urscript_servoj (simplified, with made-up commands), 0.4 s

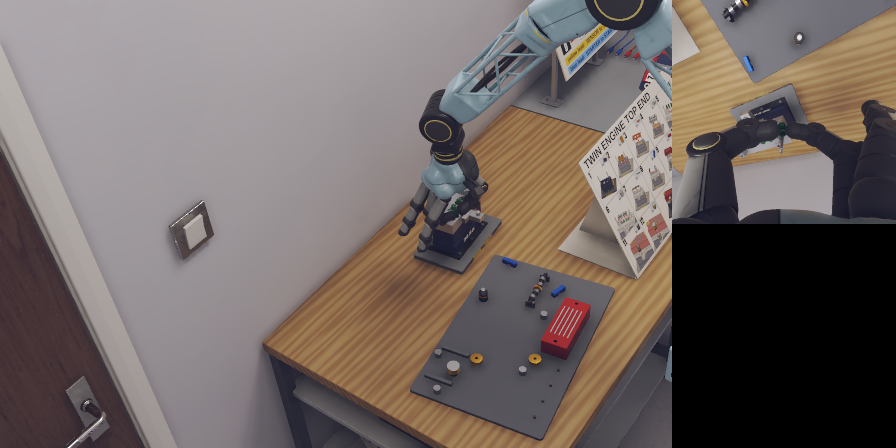R joints 2 38 10 101 -19 41 -50, 738 44 169, 3 -10 -99, 34 94 -8, 7, tips 0 -18 157, 30 107 170, 0 12 160, -30 114 166. Torso joints 556. Camera -174 1180 1424, 58 -50 -65, -73 -66 -14
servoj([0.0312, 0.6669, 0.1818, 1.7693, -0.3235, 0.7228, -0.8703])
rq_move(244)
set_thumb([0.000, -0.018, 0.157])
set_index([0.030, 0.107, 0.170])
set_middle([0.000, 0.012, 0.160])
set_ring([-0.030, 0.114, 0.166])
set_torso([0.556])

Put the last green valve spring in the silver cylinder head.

servoj([-0.0143, 0.6792, 0.0380, 1.7038, -0.2313, 0.7179, -0.5095])
rq_move(255)
set_thumb([0.000, -0.016, 0.157])
set_middle([0.000, 0.009, 0.159])
set_ring([-0.030, 0.115, 0.165])
